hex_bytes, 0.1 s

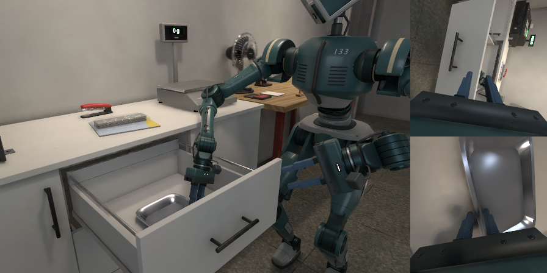R -35 541 832, -18 90 -39, -63 -41 -66, 24. L 198 302 570, -82 45 34, -34 -88 34, 29. Camera 566, 0 33 94, 100 0 0

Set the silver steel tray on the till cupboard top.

7FF801807800800800FFC800800800800800800BD0
